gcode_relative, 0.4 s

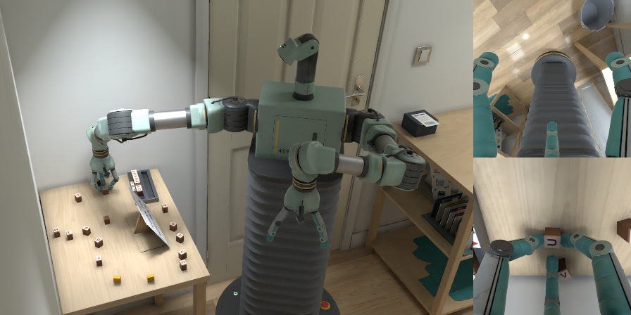R -13 -726 29, 0 0 -100, 2 -100 0, 27, tips 0 -19 147, 16 10 146, -23 13 147. L 487 21 358, 0 0 -100, 50 -87 0, 142, tips 0 82 147, 71 -41 147, -71 -41 147. Base. Camera 1648 -18 1361, -82 -10 -56, -14 99 4

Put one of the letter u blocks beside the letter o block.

T1 G91 G1 X0.4 Y2.5 Z26.3 A0.3 B0.1 C2.5 S12.2
